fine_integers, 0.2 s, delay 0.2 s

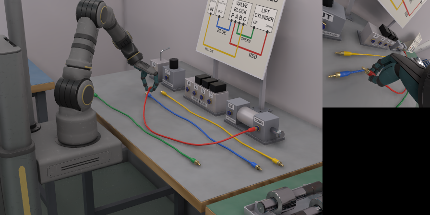R 438 189 919, 0 1 -100, 60 -80 -1, 7, tips 13 28 104, 22 47 105, 8 48 105. Base. Camera -477 -1464 1617, 47 80 -38, 86 -51 -1
43769,18885,91853,-29736,-9943,-32,712,1285,2779,10409,2163,4698,10521,778,4803,10532,0,0,0

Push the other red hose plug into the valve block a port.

47747,12924,91838,-31259,-2979,8,0,1583,5055,9469,1787,3517,10030,438,3693,9991,0,-3,0
